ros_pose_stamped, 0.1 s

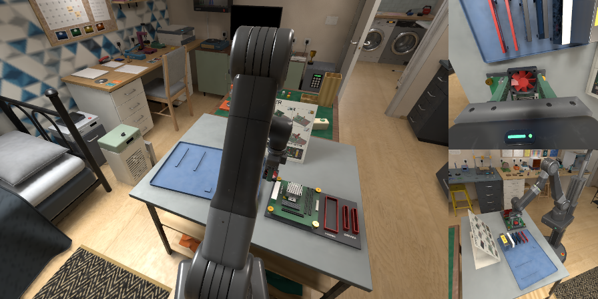R 485 -214 119, 0 1 -100, 92 -40 -1, 57. Base. Camera -84 -3 744, 76 -2 -65, -3 -100 0
pose: {position: {x: 0.4851, y: -0.2139, z: 0.1190}, orientation: {x: -0.835, y: -0.550, z: -0.001, w: 0.004}}
gripper: {position: 0.0568}
base: {forward: 0.0000, left: 0.0000, turn_left: 0.000}

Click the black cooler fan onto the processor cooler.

pose: {position: {x: 0.4627, y: -0.2659, z: 0.1151}, orientation: {x: -0.837, y: -0.547, z: 0.001, w: 0.000}}
gripper: {position: 0.0470}
base: {forward: 0.0000, left: -0.0001, turn_left: 0.000}
